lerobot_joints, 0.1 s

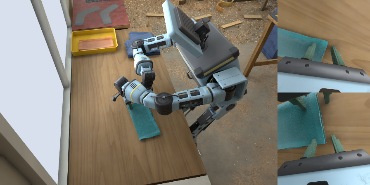R joints 99 24 -86 115 -117 87 -93, 430 -26 18, 15 12 -98, 6 -99 -11, 47. L joints 110 -2 -93 58 -89 93 63, 534 -20 17, -20 8 -98, 6 -99 -9, 48. Torso joints 382. Base. Camera 741 886 1198, -19 -63 -75, -96 29 0
{"right_j1.pos": 99.1, "right_j2.pos": 23.6, "right_j3.pos": -85.5, "right_j4.pos": 114.5, "right_j5.pos": -116.6, "right_j6.pos": 87.0, "right_j7.pos": -93.4, "right_grip.pos": 43, "left_j1.pos": 109.8, "left_j2.pos": -1.6, "left_j3.pos": -92.6, "left_j4.pos": 57.7, "left_j5.pos": -88.8, "left_j6.pos": 92.9, "left_j7.pos": 63.4, "left_grip.pos": 44, "t1.pos": 382.5, "forward.pos": 0.0, "left.pos": 0.0, "turn_left.pos": 0.0}

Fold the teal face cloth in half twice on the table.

{"right_j1.pos": 98.7, "right_j2.pos": 23.4, "right_j3.pos": -85.8, "right_j4.pos": 114.0, "right_j5.pos": -117.0, "right_j6.pos": 86.6, "right_j7.pos": -93.6, "right_grip.pos": 43, "left_j1.pos": 109.3, "left_j2.pos": -1.5, "left_j3.pos": -92.8, "left_j4.pos": 57.5, "left_j5.pos": -89.1, "left_j6.pos": 92.4, "left_j7.pos": 63.2, "left_grip.pos": 44, "t1.pos": 382.4, "forward.pos": 0.0, "left.pos": 0.2, "turn_left.pos": 0.0}
